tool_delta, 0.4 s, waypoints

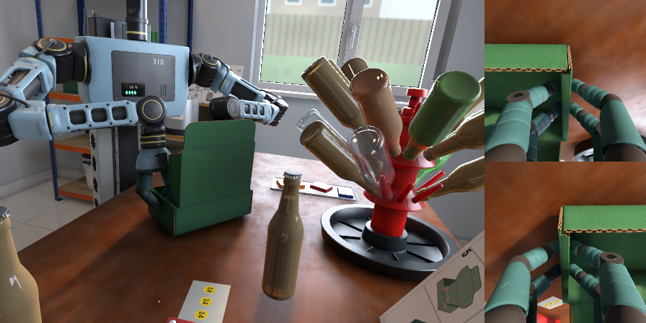R -175 332 711, 15 97 -19, 78 0 63, 4, tips 19 -11 131, 19 10 131, -19 10 131, -19 -11 131. L -5 332 850, 16 97 -19, 78 0 63, 4, tips 18 10 131, 19 -10 131, -19 -10 131, -19 11 131. Base. Camera 1136, 2 29 96, 100 -7 0

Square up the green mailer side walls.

R501500506500500500496t500512495i500482491m500483491r500519491 L501500506500500499496t500488495i500517492m500518491r500482491 B500500500
